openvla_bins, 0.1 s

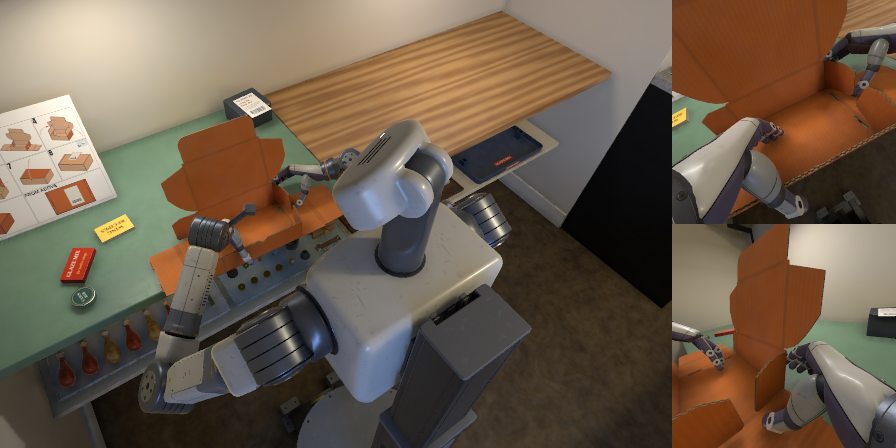R -153 -79 1349, -58 80 12, -80 -59 7, 79, tips 16 0 124, 21 94 125, 4 94 125, -13 95 122, -27 95 107. L -246 62 1227, 34 57 75, 48 58 -66, 96, tips 16 8 122, 21 -105 124, 4 -106 125, -12 -107 121, -28 -103 103. Base. Camera 1873, 3 -64 -77

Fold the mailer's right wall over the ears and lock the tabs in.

129 129 127 130 122 126 187 129 129 128 128 127 128 128 127 128 128 128 128 128 128 128 128 128 128 128 128 128 255 128 128 128 128 128 128 128 128 128 128 128 128 128 128 128 128 128 128
